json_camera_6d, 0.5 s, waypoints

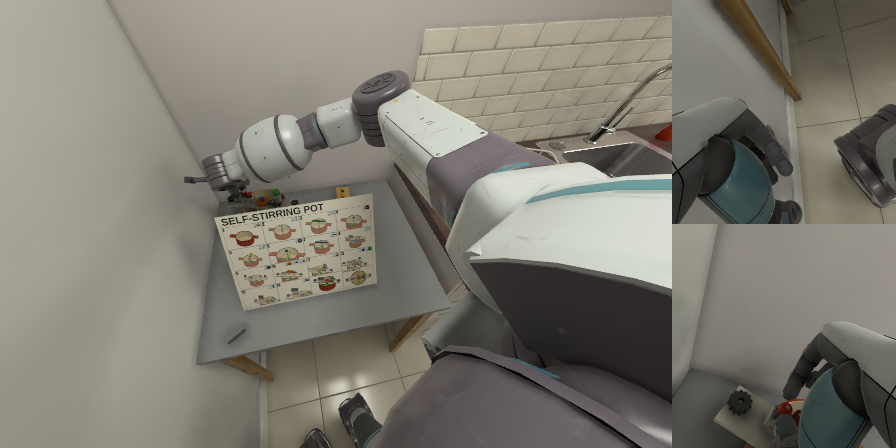R -352 -113 872, -11 55 83, -1 -83 55, 9, tips 24 36 133, 27 77 135, 9 55 80. L -200 750 645, 27 84 47, 53 28 -80, 30, tips 21 -33 153, 30 -83 154, 6 -83 155. Base. Head -36 51. Camera 1533, 0 -63 -78
{"right": {"position": [-0.352, -0.113, 0.872], "rotation": [-0.994, -0.051, -0.093, -0.009, -0.835, 0.551], "gripper": 0.009, "thumb": [0.024, 0.036, 0.133], "index": [0.027, 0.077, 0.135], "middle": [0.009, 0.055, 0.080]}, "left": {"position": [-0.200, 0.750, 0.645], "rotation": [0.805, -0.464, 0.369, 0.528, 0.278, -0.802], "gripper": 0.030, "thumb": [0.021, -0.033, 0.153], "index": [0.030, -0.083, 0.154], "middle": [0.006, -0.083, 0.155]}, "base": [0.000, 0.000, 0.000], "head": [-0.628, 0.891]}

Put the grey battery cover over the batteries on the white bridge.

{"right": {"position": [-0.343, -0.151, 0.781], "rotation": [-0.990, 0.027, -0.135, -0.099, -0.828, 0.552], "gripper": 0.016, "thumb": [0.024, 0.033, 0.133], "index": [0.026, 0.083, 0.135], "middle": [0.009, 0.054, 0.092]}, "left": {"position": [-0.200, 0.750, 0.645], "rotation": [0.805, -0.464, 0.369, 0.528, 0.279, -0.802], "gripper": 0.030, "thumb": [0.021, -0.033, 0.153], "index": [0.030, -0.084, 0.155], "middle": [0.006, -0.083, 0.155]}, "base": [0.000, 0.000, 0.000], "head": [-0.628, 0.891]}
